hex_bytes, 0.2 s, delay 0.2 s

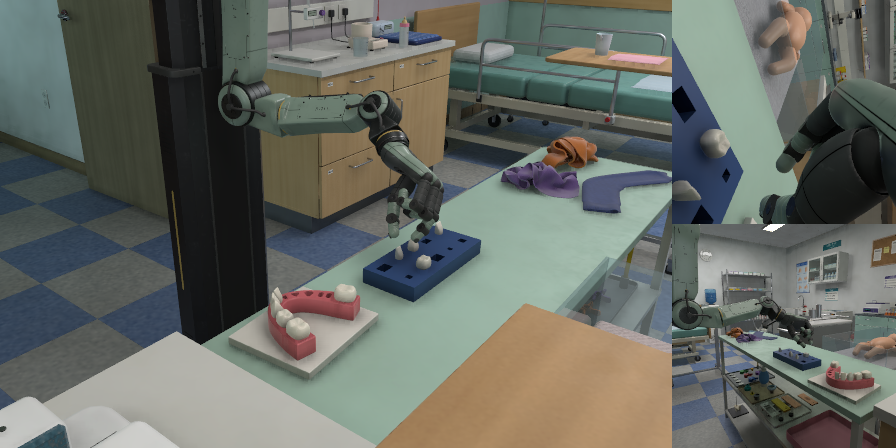R 130 494 1060, -29 77 -57, 80 -13 -59, 13, tips 19 34 149, 21 79 150, 8 53 89, -13 49 79. Camera 605, 0 41 91, 100 0 0

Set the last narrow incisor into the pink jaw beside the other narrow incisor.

8927948088317DB805E1D800800800800800800800800800800800800
